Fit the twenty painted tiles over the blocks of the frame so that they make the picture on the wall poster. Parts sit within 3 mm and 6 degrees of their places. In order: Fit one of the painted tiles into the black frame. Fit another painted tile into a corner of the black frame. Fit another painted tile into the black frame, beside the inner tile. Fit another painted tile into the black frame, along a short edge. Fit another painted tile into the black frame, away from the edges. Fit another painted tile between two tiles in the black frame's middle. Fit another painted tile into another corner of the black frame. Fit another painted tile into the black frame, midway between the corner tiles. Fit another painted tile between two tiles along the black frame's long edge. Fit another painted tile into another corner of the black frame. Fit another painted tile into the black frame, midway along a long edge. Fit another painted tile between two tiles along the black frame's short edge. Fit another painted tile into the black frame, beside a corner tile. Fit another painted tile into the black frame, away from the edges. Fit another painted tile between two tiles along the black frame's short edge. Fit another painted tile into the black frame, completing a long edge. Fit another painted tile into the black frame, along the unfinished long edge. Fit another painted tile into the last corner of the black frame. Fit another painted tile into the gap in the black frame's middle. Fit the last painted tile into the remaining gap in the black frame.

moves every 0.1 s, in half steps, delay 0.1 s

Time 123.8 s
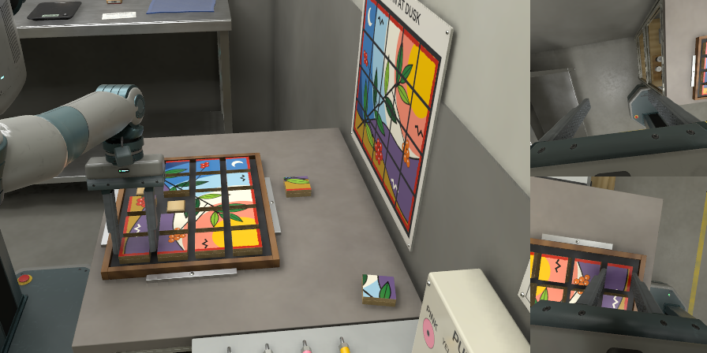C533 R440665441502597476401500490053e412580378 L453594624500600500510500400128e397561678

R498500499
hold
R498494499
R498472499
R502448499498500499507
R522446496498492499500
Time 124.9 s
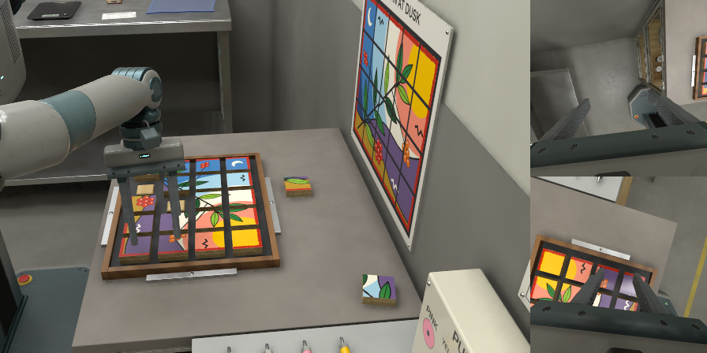C533 R454656438506597476404500472064e413576379 L453594624500600500510500400128e397561678

R654498463497444497500e529496521
R656498466497444495500e533498524
R656496466497444495500e534494526
R656498466495444494500
R656496464496444493500
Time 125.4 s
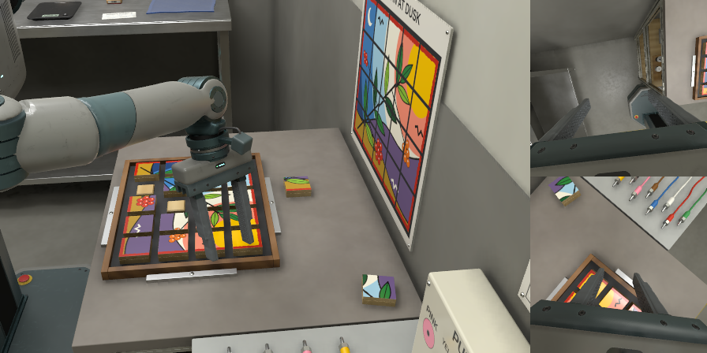C533 R491656430518596480426500433064e421574385 L453594624500600500510500400128e397561678

R656496466498444493500
R654498465498444493500
R654498465498444493500
R649504468498446493500
R642510468498448493500
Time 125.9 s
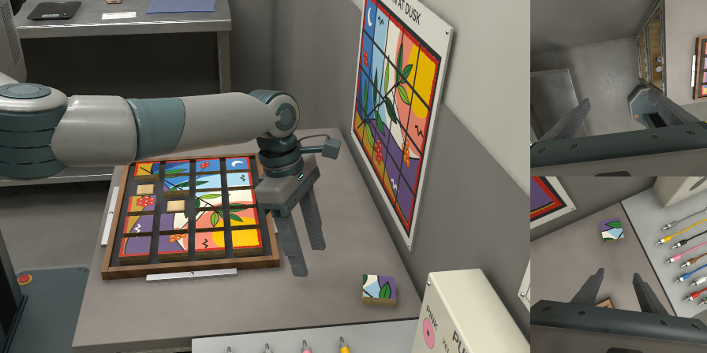C533 R526656422527596488460500408064e432577396 L453594624500600500510500400128e397561678

R620520474498456493500
R593524479498466493500
R558520487499478496500
R527512493
R507502498
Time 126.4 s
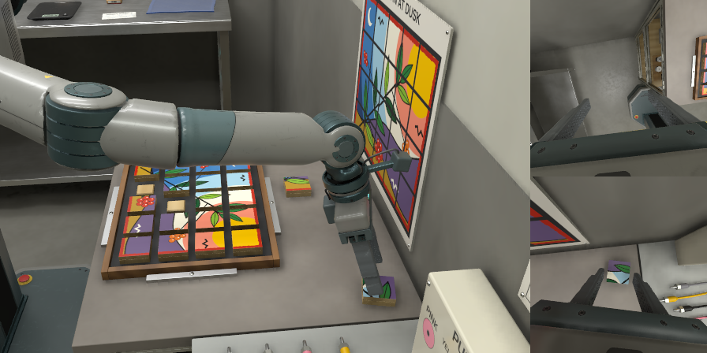C533 R548660417531595496487501401064e442583409 L453594624500600500510500400128e397561678

hold
hold
hold
hold
hold
R498498501
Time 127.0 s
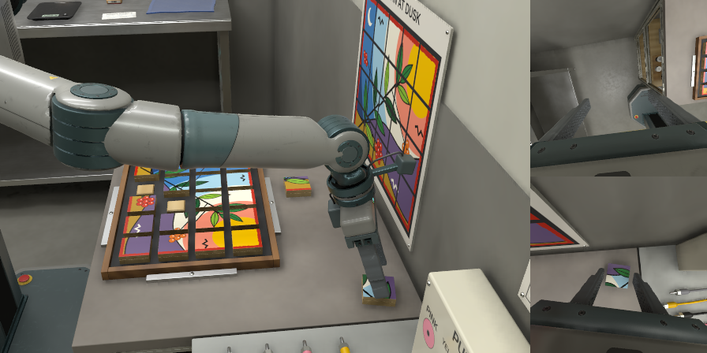C533 R548660417532595496488500401064e442583408 L453594624500600500510500400128e397561678

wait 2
R498520501
R498540501
R498542501
R498524501500500500482
R498506501
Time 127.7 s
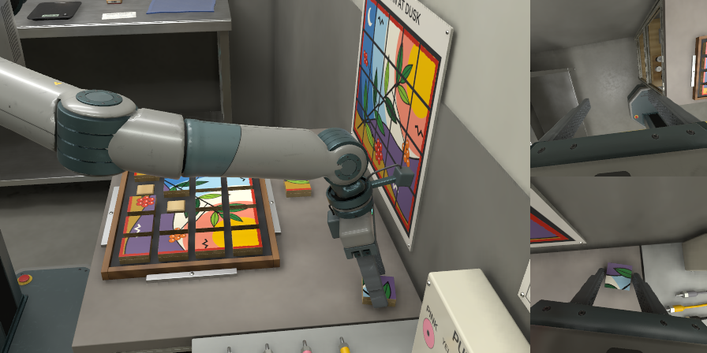C533 R548667417532595496488500401053e443586410 L453594624500600500510500400128e397561678

hold
hold
R498496499
R498472499500500500504
R493448502500504500500
R475438514501520498500e493456481
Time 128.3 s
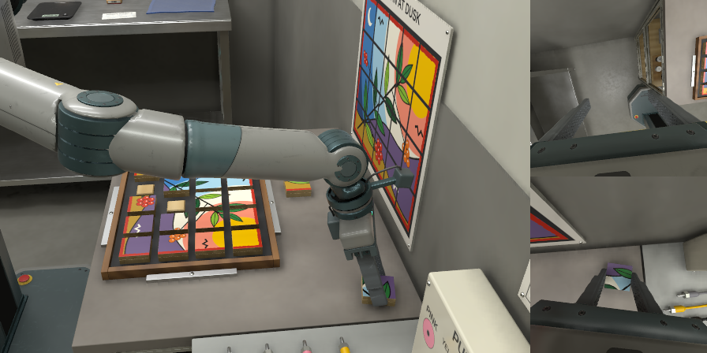C533 R548666417532595496488500401053e443586410 L453594624500600500510500400128e397561678

R454448529500538500500
R432466541500556500500
R420480548500568500500
R412488552499574502500e494488492
R404492558501582502500
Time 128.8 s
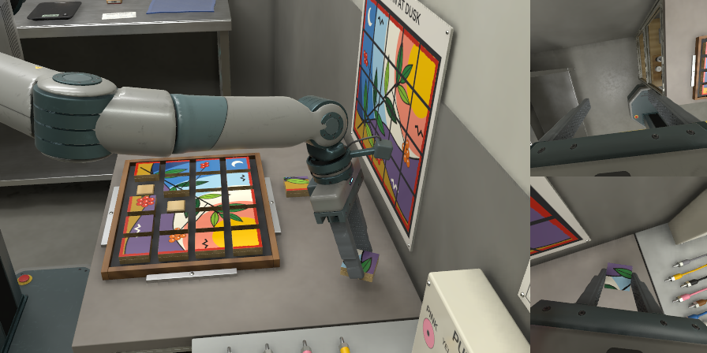C533 R537656424530594485454500411053e438576403 L452594624500600500510500401128e397561678

R396494564501590502500
R387496567500598500500
R381498572499604502500
R374498576499608502500
R370498581501612502500
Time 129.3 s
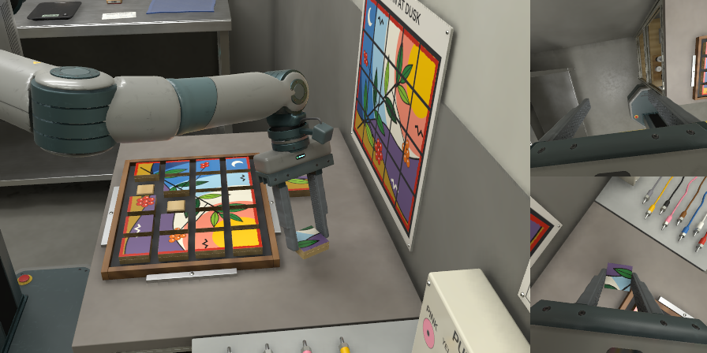C533 R516655437516594471411501455053e440575404 L453594624500600500510500400128e397561678

R366500582501614502500e522508531 Le505504497
R366500584501616502500
R364500584501616502500
R364498584501616502500e508506509
R366498584501616502500e501480502 Le502500499
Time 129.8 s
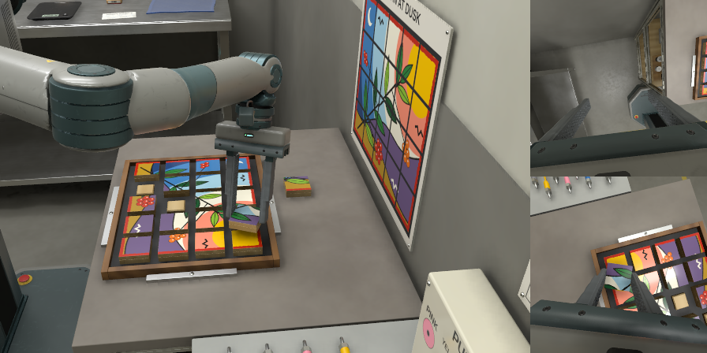C533 R485656457487595471411502546053e443577409 L453594624500600500510500400128e397561678

R366498584501616502500e493478490
R367500585503616503500e485492479
R383508573503600505500e484516475
R409518557503580505500e484532477
R444518536503550503500
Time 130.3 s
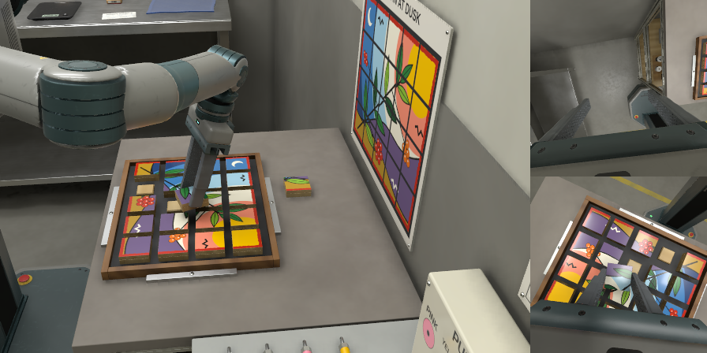C533 R458656474470595490474501596053e440576405 L453594624500600500510500400128e397561678

R472514519501526502500
hold
hold
hold
hold
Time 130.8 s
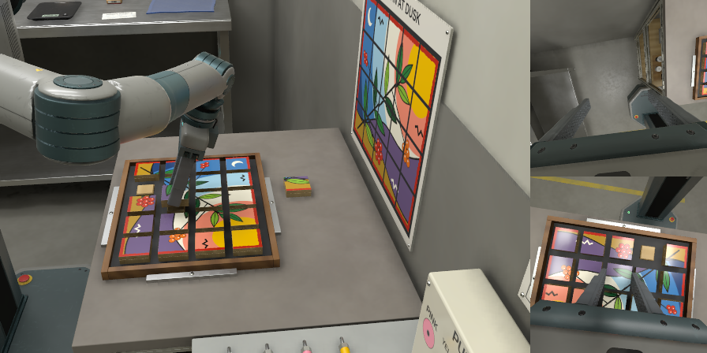C533 R453659477467594496490500599053e439578404 L453594624500600500510500400128e397561678

hold
R497498497
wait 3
R498512499
R498526499
R498532499
